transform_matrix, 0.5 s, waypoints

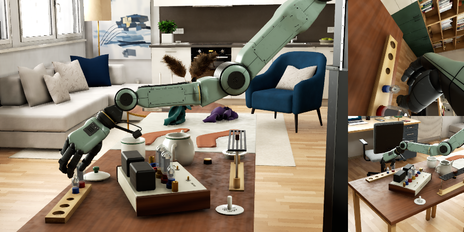R 840 -188 96, 26 -46 -85, 86 51 -1, 37, tips 20 28 148, 30 84 150, 8 84 150, -13 48 80. Base. Camera 1220 1371 548, -41 -89 -18, -91 42 -1
matrix: -0.432 0.862 0.264 0.840 0.730 0.506 -0.459 -0.188 -0.529 -0.006 -0.849 0.096; gripper: 0.037; thumb: 0.020 0.028 0.148; index: 0.030 0.084 0.150; middle: 0.008 0.084 0.150; ring: -0.013 0.048 0.080
base: 0.000 0.000 0.000

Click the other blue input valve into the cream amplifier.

matrix: -0.432 0.862 0.267 0.840 0.730 0.507 -0.458 -0.188 -0.530 -0.003 -0.848 0.059; gripper: 0.022; thumb: 0.020 0.036 0.148; index: 0.030 0.075 0.150; middle: 0.008 0.075 0.150
